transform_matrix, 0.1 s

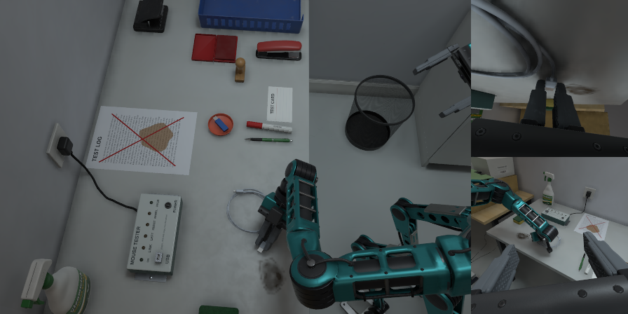R 333 27 375, 28 90 -32, 95 -21 25, 94. L 380 425 24, -21 70 -69, -97 -22 7, 15. Camera 211 675 1096, 34 -29 -89, -65 -76 1
right matrix: -0.164 0.945 0.282 0.333 0.373 -0.205 0.905 0.027 0.913 0.253 -0.319 0.375; gripper: 0.094
left matrix: 0.108 -0.972 -0.207 0.380 -0.682 -0.224 0.696 0.425 -0.723 0.066 -0.687 0.024; gripper: 0.015

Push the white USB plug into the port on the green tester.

right matrix: -0.163 0.945 0.282 0.333 0.373 -0.205 0.905 0.027 0.913 0.253 -0.319 0.375
left matrix: 0.151 -0.970 -0.190 0.378 -0.666 -0.241 0.706 0.423 -0.731 0.020 -0.682 0.020
